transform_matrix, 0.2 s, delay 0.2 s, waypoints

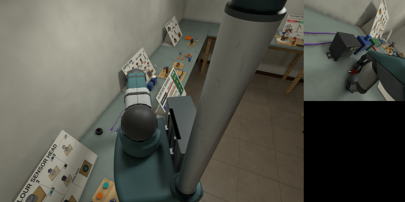R 78 -496 -4, 4 -1 -100, -6 -100 1, 15, tips 17 26 106, 17 68 107, 6 43 73. Base. Camera 56 336 1043, -8 -71 -70, -99 11 0
matrix: 0.997 -0.058 0.045 0.078 -0.058 -0.998 -0.013 -0.496 0.045 0.010 -0.999 -0.004; gripper: 0.015; thumb: 0.017 0.026 0.106; index: 0.017 0.068 0.107; middle: 0.006 0.043 0.073
base: 0.000 0.000 0.000

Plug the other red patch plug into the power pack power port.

matrix: 1.000 0.023 -0.019 0.074 0.023 -1.000 -0.003 -0.498 -0.019 0.003 -1.000 -0.004; gripper: 0.017; thumb: 0.017 0.024 0.107; index: 0.016 0.070 0.108; middle: 0.006 0.044 0.074
